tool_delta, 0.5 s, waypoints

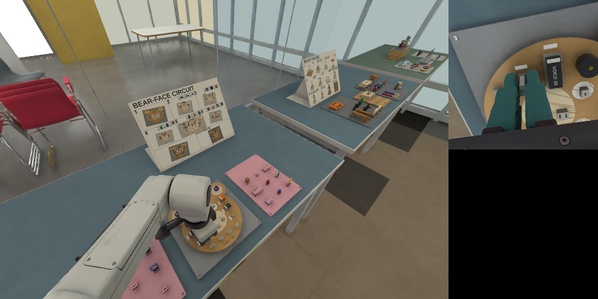R -66 542 213, 0 100 0, -63 0 78, 11. Base. Camera 585, 0 67 74, 100 0 0

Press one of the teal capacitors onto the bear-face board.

R500500499500500499515 B500500500
